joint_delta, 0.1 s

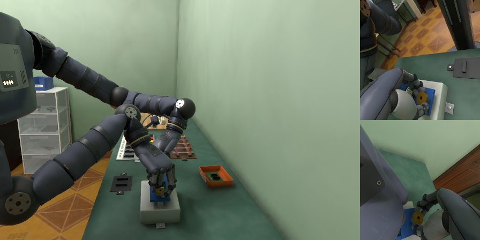R joints 25 0 -43 100 -20 -108 68, 509 -48 91, 0 0 -100, 82 -57 0, 19, tips 14 30 124, 24 64 125, 6 63 125, -10 42 56, -22 42 51. L joints 55 21 -60 70 91 -94 -91, 500 73 91, 0 0 -100, 68 73 0, 20, tips 15 -30 124, 24 -64 125, 6 -65 125, -10 -42 56, -22 -42 51. Torso joints 754. Base. Camera 519 -660 446, 6 97 -24, 100 -5 4

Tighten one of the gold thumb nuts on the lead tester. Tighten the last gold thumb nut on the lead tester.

R503534488527549534455486t501502499i500499500m500499500r500499500l500500500 L479523517540491544578486t500498500i500500500m500501500r500500500l501500500 B500500500
